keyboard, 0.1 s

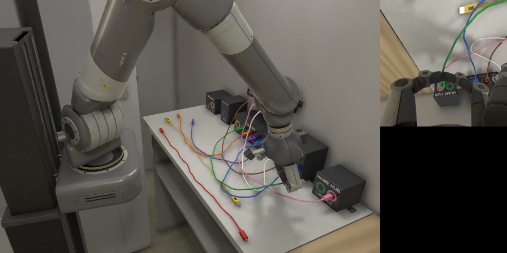R 271 543 682, 24 97 5, -15 -1 99, 0, tips 0 -14 158, 30 126 155, 0 8 160, -30 126 155. Camera 648, 0 47 88, 100 0 0

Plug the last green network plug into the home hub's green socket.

> d10 f14 w3 q5
